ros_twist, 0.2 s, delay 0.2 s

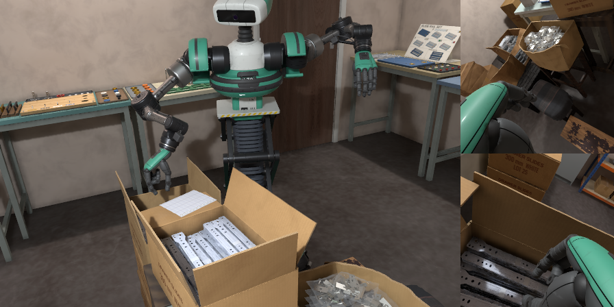R 568 -344 873, 20 14 -97, 32 -94 -7, 14, tips 15 27 125, 15 67 126, 7 43 74, -10 40 66, -22 39 59. L 321 398 1109, -1 0 -100, -98 17 1, 96, tips 15 12 123, 21 -106 124, 4 -106 125, -13 -107 122, -28 -104 102. Base. Camera 1707 -124 1483, -92 2 -40, 4 100 -5

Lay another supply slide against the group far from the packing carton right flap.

right_twist: {linear: {x: 0.004, y: 0.011, z: -0.170}, angular: {x: 0.06, y: 0.06, z: 0.11}}
right_gripper: {position: 0.014}
right_thumb: {thumb_x: 0.000, thumb_y: 0.000, thumb_z: 0.000}
right_index: {index_x: 0.000, index_y: 0.000, index_z: 0.000}
right_middle: {middle_x: 0.000, middle_y: 0.000, middle_z: 0.000}
right_ring: {ring_x: 0.000, ring_y: 0.000, ring_z: 0.000}
right_little: {little_x: 0.000, little_y: 0.000, little_z: 0.000}
left_twist: {linear: {x: 0.000, y: 0.000, z: 0.000}, angular: {x: 0.00, y: 0.00, z: 0.00}}
left_gripper: {position: 0.096}
left_thumb: {thumb_x: 0.000, thumb_y: 0.000, thumb_z: 0.000}
left_index: {index_x: 0.000, index_y: 0.000, index_z: 0.000}
left_middle: {middle_x: 0.000, middle_y: 0.000, middle_z: 0.000}
left_ring: {ring_x: 0.000, ring_y: 0.000, ring_z: 0.000}
left_little: {little_x: 0.000, little_y: 0.000, little_z: 0.000}
cmd_vel: {linear: {x: 0.000, y: 0.000}, angular: {z: 0.00}}
